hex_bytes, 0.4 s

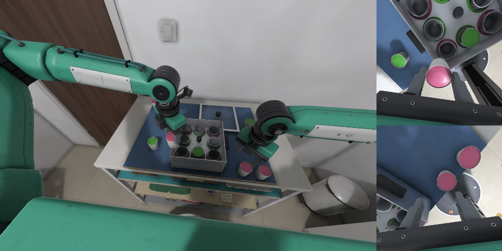R 219 435 233, 0 100 0, 65 0 -76, 62. L -58 371 288, 0 100 0, 64 0 -77, 48. Base. Camera 567, 0 74 67, 100 0 0

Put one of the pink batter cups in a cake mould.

89B8E99848077FC8777069018DE943801803849992800800800
